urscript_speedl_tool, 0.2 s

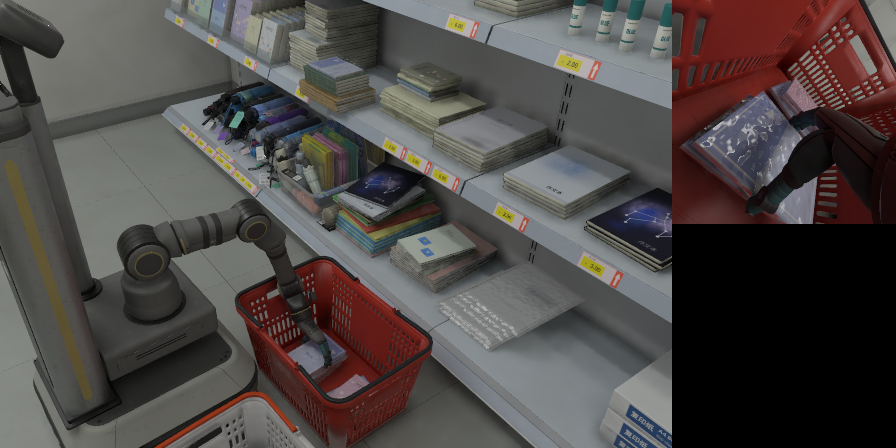R -59 1319 1274, -4 100 -7, 65 -3 -76, 81, tips 13 -19 99, 17 95 101, 3 94 103. Base. Camera 1378, 0 56 83, 100 0 0

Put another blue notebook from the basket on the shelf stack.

speedl(in_tool([-0.004, 0.002, -0.044, 0.00, 0.00, 0.00]), a=5)
rq_move(0)
set_thumb([0.000, 0.000, 0.000])
set_index([0.000, 0.000, 0.000])
set_middle([0.000, 0.000, 0.000])
set_base([0.000, 0.000, 0.00])
